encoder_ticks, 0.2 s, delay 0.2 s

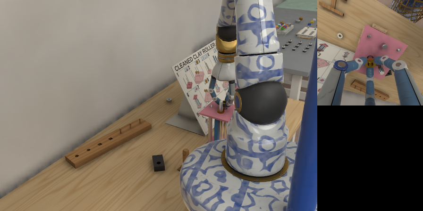R joints 57 20 -7 126 5 34 -141, 224 -321 209, 1 0 -100, 28 96 0, 18, tips 0 -17 146, 16 9 146, -14 8 147. Torso joints 585. Base. Camera -45 716 785, 39 -78 -48, -90 -42 -5
2697,2278,1968,3484,2105,2430,438,18,0,-17,146,16,9,146,-14,8,147,585,0,0,2048

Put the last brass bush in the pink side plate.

2699,2289,1970,3486,2108,2417,436,3,0,-8,142,6,3,141,-3,2,141,585,0,0,2048
